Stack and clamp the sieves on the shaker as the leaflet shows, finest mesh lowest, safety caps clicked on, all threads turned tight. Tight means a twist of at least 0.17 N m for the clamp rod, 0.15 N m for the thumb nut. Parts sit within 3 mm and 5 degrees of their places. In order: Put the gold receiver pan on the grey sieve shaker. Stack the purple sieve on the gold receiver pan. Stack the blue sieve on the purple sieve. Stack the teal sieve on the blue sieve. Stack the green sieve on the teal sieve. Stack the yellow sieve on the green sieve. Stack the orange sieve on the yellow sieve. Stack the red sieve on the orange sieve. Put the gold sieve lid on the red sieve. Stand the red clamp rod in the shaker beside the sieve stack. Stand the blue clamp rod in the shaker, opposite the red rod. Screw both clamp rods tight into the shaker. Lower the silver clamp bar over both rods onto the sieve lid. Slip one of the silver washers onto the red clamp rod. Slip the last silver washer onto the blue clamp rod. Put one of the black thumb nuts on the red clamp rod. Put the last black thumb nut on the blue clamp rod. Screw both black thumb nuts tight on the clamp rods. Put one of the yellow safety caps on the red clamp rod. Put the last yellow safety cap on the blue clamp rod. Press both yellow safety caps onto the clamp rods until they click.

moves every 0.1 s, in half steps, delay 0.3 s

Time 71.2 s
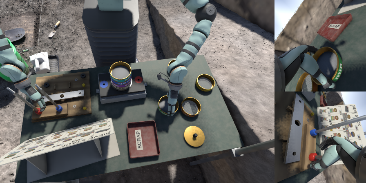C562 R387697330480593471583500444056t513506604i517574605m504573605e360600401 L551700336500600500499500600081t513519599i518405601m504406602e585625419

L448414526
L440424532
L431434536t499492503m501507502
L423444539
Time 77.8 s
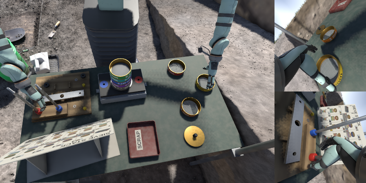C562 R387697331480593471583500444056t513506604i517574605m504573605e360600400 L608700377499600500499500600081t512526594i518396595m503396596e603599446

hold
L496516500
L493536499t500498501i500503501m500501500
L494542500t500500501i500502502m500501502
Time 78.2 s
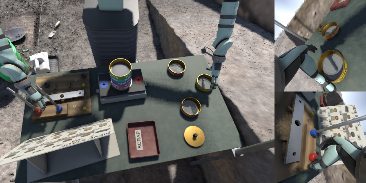C562 R387697331480593471583500444056t513506604i517574605m504573605e360600401 L612701377500600500499500600081t512526594i518396594m503396596e603599444

L494538502497498499500i500501500m501500500
L496520502t500495503i500504502m500502501
L499504503500500500500t500499500i500499500m500501500
Lt500497502i500502502m500502501
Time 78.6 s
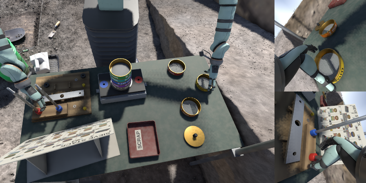C562 R387697331480593471583500444056t513506604i517574605m504573605e360600400 L611707377500600501499499600081t512525594i517398595m503396596e602605443

Lt500498501i500502501
Lt500496502i500504502m500502501
Lm500502501
Lt500497502i500503502m500502502
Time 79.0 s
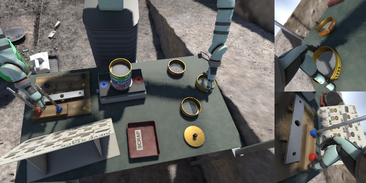C562 R387697331480593471583500444056t513506604i517574605m504573605e360600401 L611710377500600500499500600081t512523596i517398596m503397597e602609444

Lt500496502i500504502m500503502
Lt500495503i500505503m500503502
Lt501493503i500506503m500504502
Lt501492503i500507503
Lt501491503i500508503m500504501
Lt500490504i500509504
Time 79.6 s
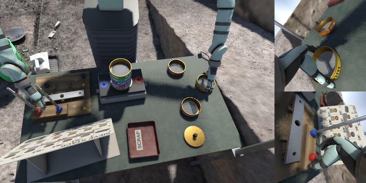C562 R387697331480593471583500444056t513506604i517574605m504573605e360600401 L611710377500600500499500600081t512519598i518402599m503402600e602609444

Lt500489504i500509504m500505502
L496498502t500488504i499510504
Lt500486505i499511504m500505502
L496500502
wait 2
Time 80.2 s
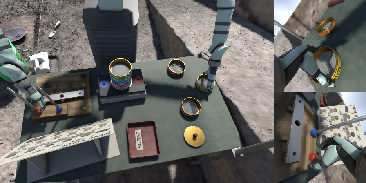C562 R387697331480593471583500444056t513506604i517574605m504573605e360600400 L610710377500600500499500600081t513517599i517403600m503404601e602609444

L494478502
L490452502
L475428498
L456414495
L438416492
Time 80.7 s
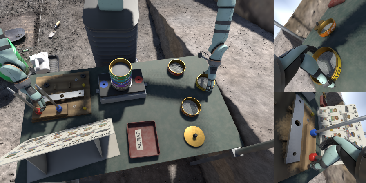C562 R387697330480593471583500444056t513506604i517574605m504573605e360600400 L610707377500600500499500600081t513518599i517404600m503404601e602607444

L422426490
L414436486
L411444484e496478495
L407450485e495488483
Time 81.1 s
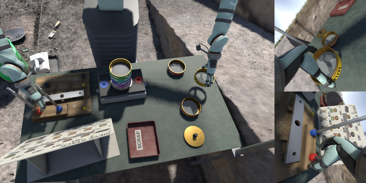C562 R387697331480593471583500444056t513506604i517574605m504573605e360600401 L600690375501600500499500600081t513518599i517404600m503404601e604594448

L404454484
L405456481
L402464485
L402462483
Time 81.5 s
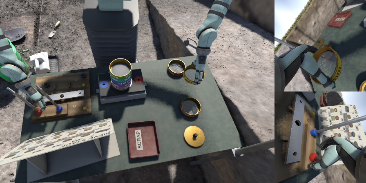C562 R387697330480593471583500444056t513506604i517574605m504573605e360601400 L580679371501600500499500600081t513518599i517404600m503404601e603589448

L402464483
L402464485
L402462489e475512437
L403462491
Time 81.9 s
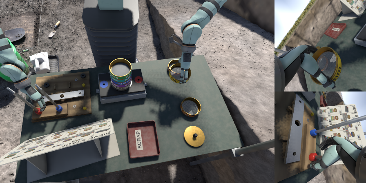C562 R387697331480593471583500444056t513506604i517574605m504573605e360600401 L559671367500600500499500600081t513518599i517404600m503404601e602591441

L401462492
L400462495
L402464498
L403462502
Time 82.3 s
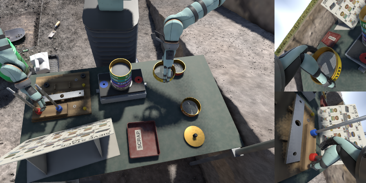C562 R387697331480593471583500444056t513506604i517574605m504573605e360600401 L540665364500600500499500600081t513518599i517404600m503404601e597594428

L403462506e435494428
L401464512e427490429
L402466515e424488434
L406474518t499486504m501505501
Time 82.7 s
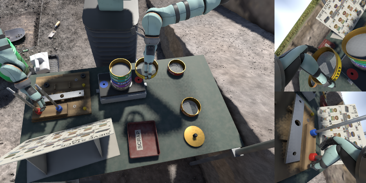C562 R387697330480593471583500444056t513506604i517574605m504573605e360600401 L515656363500600500499500600081t513518599i517404600m503404601e587596412

L412484518
L437500511
L466514508
L488512507
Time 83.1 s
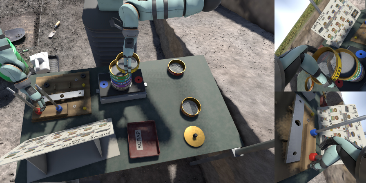C562 R387697331480593471583500444056t513506604i517574605m504573605e360600401 L497651365500600500499500600081t513518599i517404600m503404601e570593397

hold
hold
L503496501
L503498501
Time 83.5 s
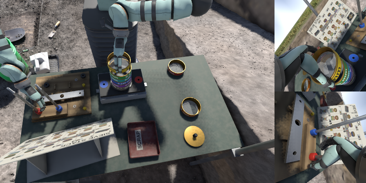C562 R387697330480593471583500444056t513506604i517574605m504573605e360600401 L487653367500600500499500600081t512517599i518404600m504404601e560595392

L503510503
L507520506t501487504m500506501
L506522504498500501500
L503518503
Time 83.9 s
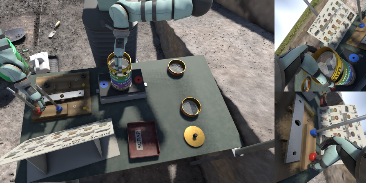C562 R387697331480593471583500444056t513506604i517574605m504573605e360600401 L487653367500600500499500600081t512517599i518404600m504404601e561595392

L503514503
L502512504
L501506502
L501500502
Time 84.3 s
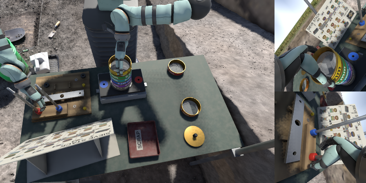C562 R387697330480593471583500444056t513506604i517574605m504573605e360600401 L488658367500600499499501600081t513517599i518404600m504404601e561599392

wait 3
Lt499491503i500508503m500504501
Lt500497501i500503501m500501500
Lt500501500i500499500m500499500
Lt499502499i500499499m500499499
Lt500502499i500499499m500499499
Lt500502498i500499498m500498498
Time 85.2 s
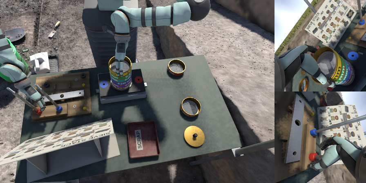C562 R387697331480593471583500444056t513506604i517574605m504573605e360600401 L488660367500600499499501600081t513517599i518402599m504403601e561600393

Lt502505497i500496497m500495497
Lt500505496i500496497
Lt499503498i500497499
Lm500498499
L502494504
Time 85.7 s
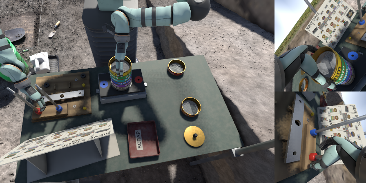C562 R387697330480593471583500444056t513506604i517574605m504573605e360600401 L488660367500600499499501600081t514521597i518400597m504400599e561600393

L502478504
L503462501
L509462501
L520470496
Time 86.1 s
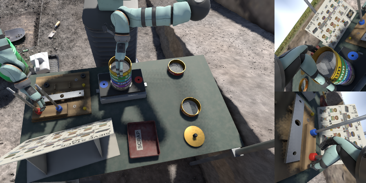C562 R387697330480593471583500444056t513506604i517574605m504573605e360600401 L488660367500600499499501600081t513524595i518397596m504397597e561600393

L547492489
L574512480
L588530476
L589540475t500501499i500500499
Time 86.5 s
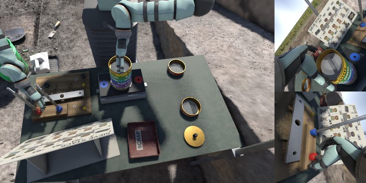C562 R387697331480593471583500444056t513506604i517574605m504573605e360600401 L490653367500600499499501600081t513524595i518397596m504396597e563595394

L589546475
L589546475
L589544475
L589544475e535504542
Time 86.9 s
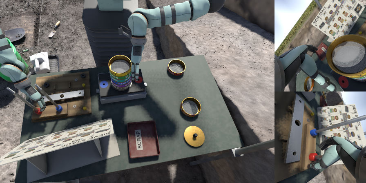C562 R387697331480593471583500444056t513506604i517574605m504573605e360600401 L507659361500600500499500600081t513525595i518397596m504396597e578599404

L589546473
L587544474
L588544476
L589544475i500499500m500499499
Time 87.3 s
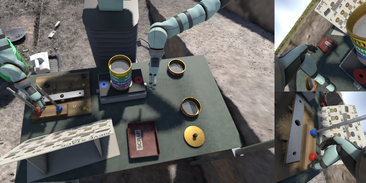C562 R387697331480593471583500444056t513506604i517574605m504573605e360600401 L527670356500600500499500600081t513526594i518397595m504396597e588601414

L589544473
L587544474
L588544476
L587544474e494510492
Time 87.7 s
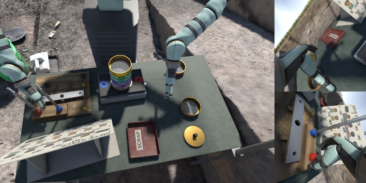C562 R387697331480593471583500444056t513506604i517574605m504573605e360600401 L546680349500600500499500600081t513525594i518396595m504396597e593603421

L587544474e489512483
L585542475500500500500
L576538479
L562530482
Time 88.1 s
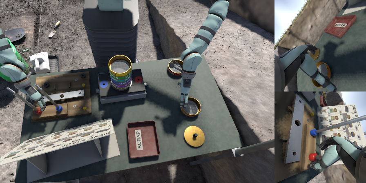C562 R387697331480593471583500444056t513506604i517574605m504573605e360600401 L566691344500600500499500600081t513525594i518396595m504395596e593606422

L535512490
L512500497
L501496502499500498500
hold
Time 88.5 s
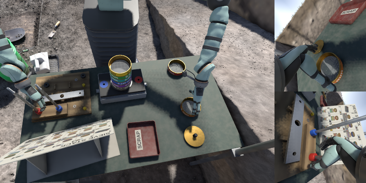C562 R387697330480593471583500444056t513506604i517574605m504573605e360600401 L582700339499600500499500600081t513525594i518396595m504395596e590608417

hold
L494516502t500499501i500501501m500501501
L492534501t500498501i500503501
L494540500t500499501i500502501m500502501
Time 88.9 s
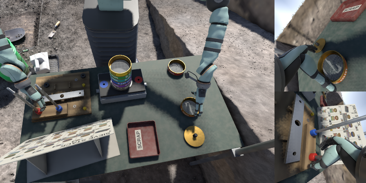C562 R387697331480593471583500444056t513506604i517574605m504573605e359600401 L584700338500600500499500600081t513525594i518396595m504395596e589608416

L497538503t500498502i500503502
L499520503t500493504i500506503m500503501
L499504503t500500499i500499500m500500501
Lt500501499i500498499
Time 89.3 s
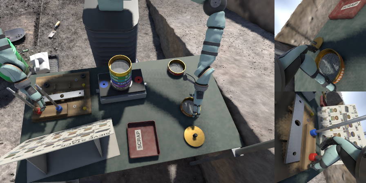C562 R387697331480593471583500444056t513506604i517574605m504573605e360600401 L583706338500600500499500600081t513524595i518398596m504396597e587613415

Lt500503498i500500501m500502502
Li500505503m500506503
Li500506504m500506504
Li500502501m500505503
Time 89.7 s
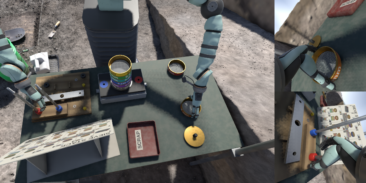C562 R387697331480593471583500444056t513506604i517574605m504573605e359600401 L583710338500600500499500600081t512522596i518399597m504397598e585615414

Lt500501500i500499500m500505503
Lt500497502i500503502m500501500
Lt500492504i500508503m500502499
Lt501486506i500512504m500504500
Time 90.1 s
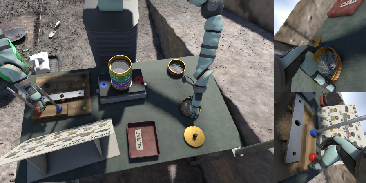C562 R387697330480593471583500444056t513506604i517574605m504573605e360600401 L583710337500600500499500600081t512524595i518403600m504403602e585615414

Lm500505501
Lt500487505i499512504m500508502
hold
Lt499489504m500508502
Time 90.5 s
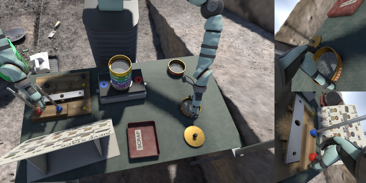C562 R387697331480593471583500444056t513506604i517574605m504573605e359600401 L583710338500600500499500600081t513520597i518405601m504405602e585615414

hold
L497494503
L497474503
L497450503
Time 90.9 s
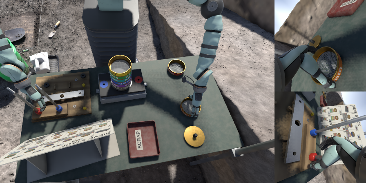C562 R387697331480593471583500444056t513506604i517574605m504573605e360600401 L583710338500600500499500600081t513519599i518405601m503406602e585615414

L490424507t498490503i500513504
L479404511
L467400514
L457404516
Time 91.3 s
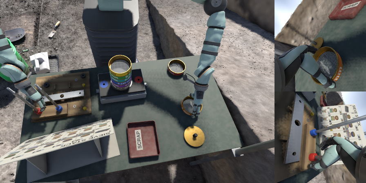C562 R387697330480593471583500444056t513506604i517574605m504573605e359600401 L583703338500600500499500600081t513519599i518405601m503406602e588612416

L447412518t498491503m501509502e511446515
L437418520502500499500
L428426524
L422434526
